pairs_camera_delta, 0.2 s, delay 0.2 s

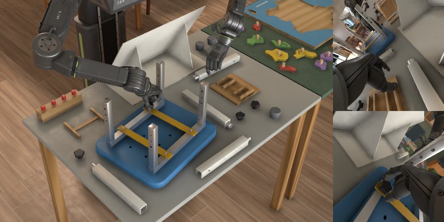R -64 -25 1730, -1 75 66, 53 -56 64, 17, tips -3 19 105, 29 60 105, 5 38 59, -9 35 52, -18 34 47. L 185 -166 1909, -1 76 66, 62 -51 60, 23, tips 13 -15 105, 13 -64 105, 5 -36 62, -8 -34 55, -18 -33 50. Base. Camera 1203, 1 -75 -66

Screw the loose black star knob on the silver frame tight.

R: position x=+0 y=+0 z=+0 grip=-17 thumb thumb_x=+14 thumb_y=+16 thumb_z=-1 index index_x=-8 index_y=-17 index_z=-4 middle middle_x=+0 middle_y=+0 middle_z=+0 ring ring_x=+0 ring_y=+0 ring_z=+0 little little_x=+0 little_y=+0 little_z=+0 | L: position x=+0 y=+0 z=+0 rotation rx=+0.1 ry=+0.0 rz=+0.0 grip=+1 thumb thumb_x=+0 thumb_y=+0 thumb_z=+0 index index_x=+0 index_y=+0 index_z=+0 middle middle_x=+0 middle_y=+0 middle_z=+0 ring ring_x=+0 ring_y=+0 ring_z=+0 little little_x=+0 little_y=+0 little_z=-1 | base forward=+0 left=+0 turn_left=+0.0
